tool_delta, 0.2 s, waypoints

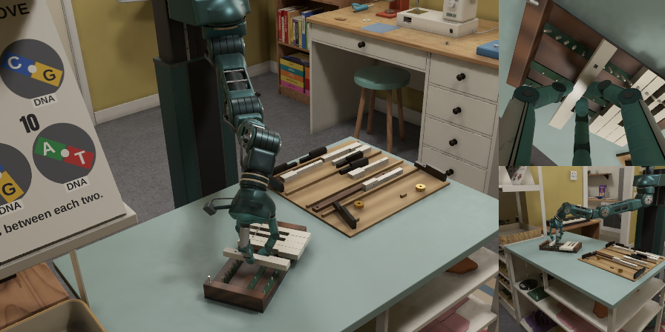R -35 772 1037, -2 100 -8, 39 8 92, 18, tips 0 -22 153, 14 8 152, -13 7 152. Base. Camera 836, -3 47 88, 100 6 0

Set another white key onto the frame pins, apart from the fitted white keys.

R501500504500500500485t500506497i499496499m502496498
